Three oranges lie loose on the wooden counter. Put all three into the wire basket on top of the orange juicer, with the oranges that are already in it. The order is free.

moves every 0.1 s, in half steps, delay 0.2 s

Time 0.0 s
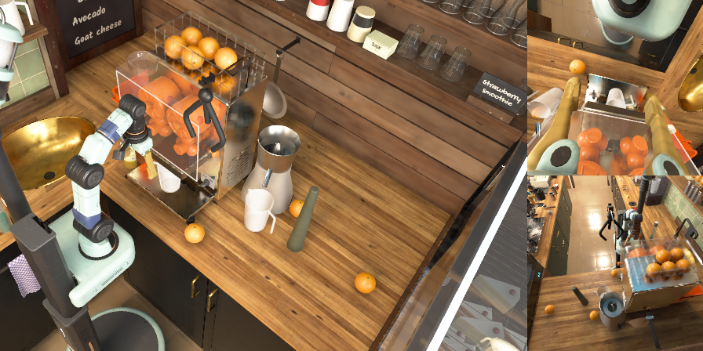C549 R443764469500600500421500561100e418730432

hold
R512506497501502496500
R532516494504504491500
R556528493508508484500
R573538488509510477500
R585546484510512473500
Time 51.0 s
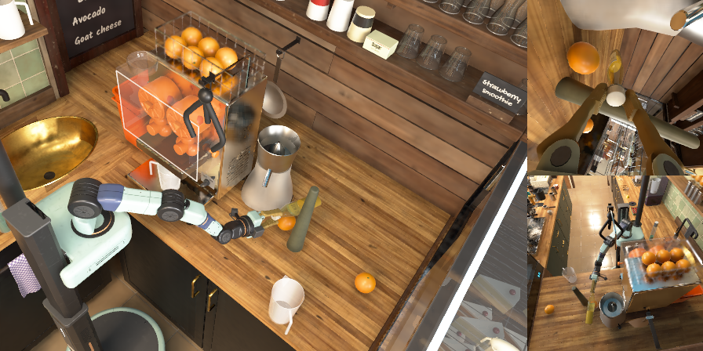C549 R555812468580527554521404517025e471760433

R487526491
R488518493
R479508489
R464500480
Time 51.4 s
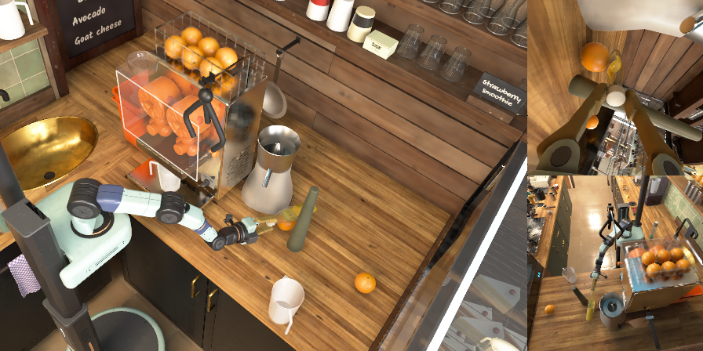C549 R551816464580526553520403517025e471760431

R452496473
R440494465
R431492463
R429490462
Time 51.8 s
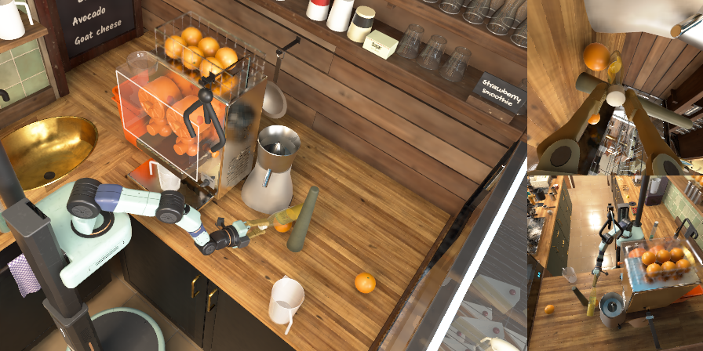C549 R543815459581526553520403517025e471756429

R428490460
R428490460
R429490462
R431490461
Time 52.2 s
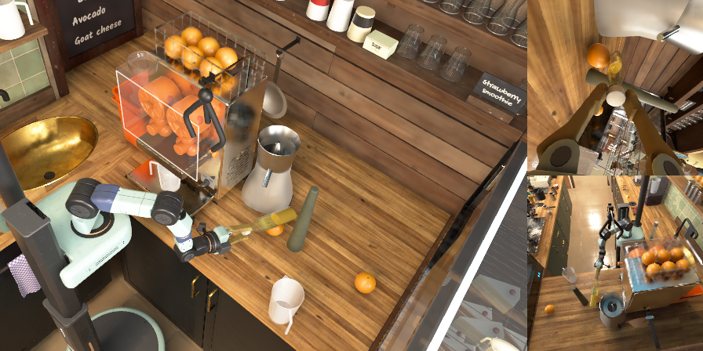C549 R528812451581526553520403517025e471748422

R431490461
R436490464
R445492470
R459494477
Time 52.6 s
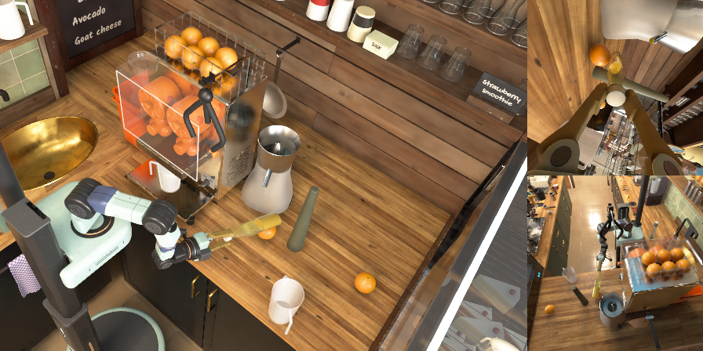C549 R513810442580526553520404517025e467744412

R470494485
R484488492
R493478498
R500468500
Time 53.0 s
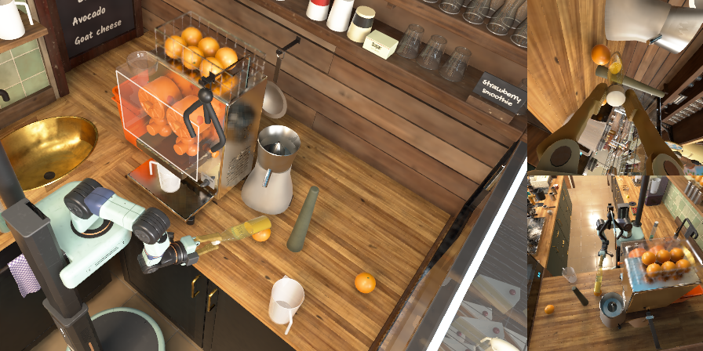C549 R505808438580527553521404517025e464742404

R500464502
R500476502
R500490500
hold
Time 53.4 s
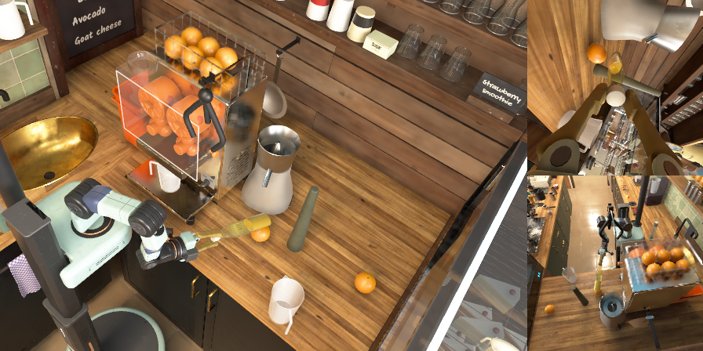C549 R505803438580529553522404519025e462735404

hold
R512494483501508498500
R530488462502514500500
R548480443502522500500
